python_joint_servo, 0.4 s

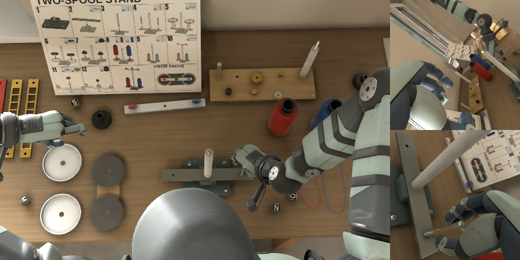R joints 103 14 18 125 -9 47 -55, 369 -91 855, 0 -1 -100, 82 57 -1, 22, tips 12 21 104, 20 56 105, 5 56 105, -9 35 52. L joints 148 43 -30 111 -54 -45 -92, 383 278 1074, 9 -41 -91, -19 89 -42, 28, tips 13 -11 90, 13 -67 91, 5 -36 62, -8 -34 55. Torso joints 824. Base. Camera 77 30 1935, 35 0 -94, -3 -100 -1
right.servo_j([1.799, 0.251, 0.308, 2.187, -0.162, 0.817, -0.959])
right.gripper.move(0.022)
right.move_thumb(0.012, 0.021, 0.104)
right.move_index(0.020, 0.056, 0.105)
right.move_middle(0.005, 0.056, 0.105)
right.move_ring(-0.009, 0.035, 0.052)
left.servo_j([2.579, 0.754, -0.532, 1.935, -0.943, -0.783, -1.613])
left.gripper.move(0.028)
left.move_thumb(0.013, -0.011, 0.090)
left.move_index(0.013, -0.067, 0.091)
left.move_middle(0.005, -0.036, 0.062)
left.move_ring(-0.008, -0.034, 0.055)
torso.move(0.824)
base.move(0.000, 0.000, 0.000)

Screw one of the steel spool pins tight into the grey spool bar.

right.servo_j([1.854, 0.215, 0.126, 1.978, -0.471, 0.120, -1.621])
right.gripper.move(0.021)
right.move_thumb(0.012, 0.023, 0.104)
right.move_ring(-0.009, 0.034, 0.055)
left.servo_j([2.576, 0.757, -0.531, 1.932, -0.943, -0.784, -1.613])
left.move_index(0.013, -0.068, 0.091)
left.move_middle(0.005, -0.037, 0.062)
left.move_ring(-0.008, -0.034, 0.054)
